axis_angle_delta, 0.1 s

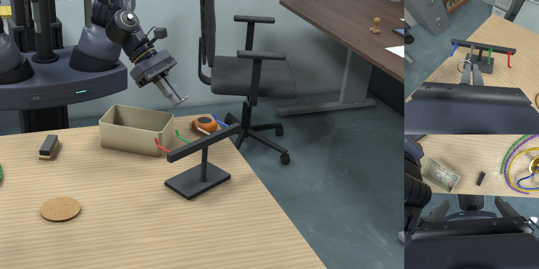R 443 -45 347, 0 0 -100, 0 -100 0, 110. L 623 179 190, 63 40 -67, 46 -88 -9, 5. Camera 1750 -354 782, -77 42 -48, 45 89 5

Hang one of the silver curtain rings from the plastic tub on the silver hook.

right position: 0.0 0.0 0.0
left position: 1.5 0.3 -0.5; rotation: 0.69 -0.63 -0.36 2.8; gripper: 0.0
